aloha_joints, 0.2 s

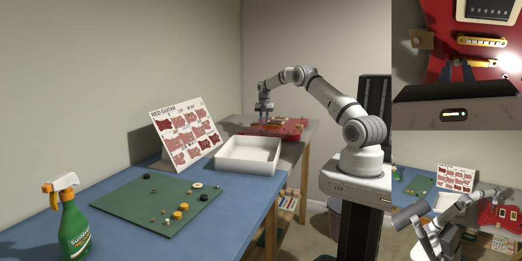R joints 122 56 53 0 71 -141, -314 -609 78, 0 0 -100, -34 94 0, 22. Torso joints 513. Base. Camera 1204 181 501, -71 -65 -26, -66 75 -5
[2.121, 0.979, 0.925, -0.001, 1.238, -2.469, 0.20, 0.513, 0.000, 0.000, 0.000]

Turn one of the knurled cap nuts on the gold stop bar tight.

[2.119, 0.978, 0.929, -0.001, 1.236, -2.214, 0.20, 0.513, 0.000, 0.000, 0.000]
